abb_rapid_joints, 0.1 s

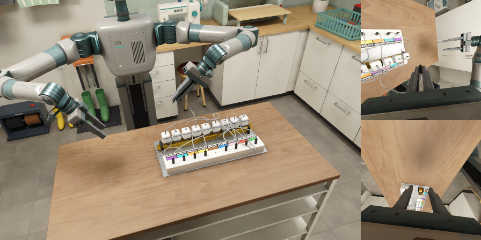R joints 84 58 -81 111 108 -71 -39, 560 -204 220, 0 51 -86, -100 1 0, 53. L joints 92 58 -84 113 -56 63 47, 529 146 298, -7 -70 -71, -1 -71 70, 11. Torso joints 770. Base. Camera 1502 -71 949, -77 18 -62, 27 96 -5
T_ROB_R: MoveAbsJ [84.2,57.5,-80.6,110.7,107.6,-70.7,-39.0], vmax, fine, tool0;
T_ROB_R: g_MoveTo 53.0;
T_ROB_L: MoveAbsJ [91.7,57.8,-84.3,113.0,-55.5,62.6,46.8], vmax, fine, tool0;
T_ROB_L: g_MoveTo 11.1;
Set_torso [769.8];
Set_base [0.0,0.0,0.0];

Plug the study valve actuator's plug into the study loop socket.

T_ROB_R: MoveAbsJ [84.2,57.5,-80.7,110.7,107.6,-70.7,-39.0], vmax, fine, tool0;
T_ROB_L: MoveAbsJ [93.5,57.2,-86.7,100.8,-52.3,70.5,54.8], vmax, fine, tool0;
T_ROB_L: g_MoveTo 0.0;
